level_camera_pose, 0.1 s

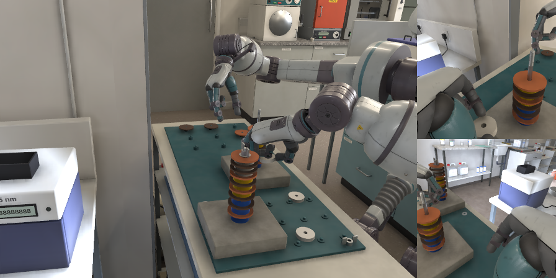R 77 357 1075, 31 90 -29, -68 0 -73, 43, tips 21 14 153, 21 101 155, 9 54 93. L 166 390 806, 6 91 42, 98 3 -21, 19, tips 25 -30 133, 25 -84 136, 8 -55 85. Camera 506, 1 39 92, 100 -3 0
R519589519531590471432500427043t500500500i500500500m500500500 L541598451506591542598503479019t500500500i500500500m500500500

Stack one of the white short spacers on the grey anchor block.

R516592532531591471432500427043 L541585457500591542600503493003t500498499i501504498m500500499
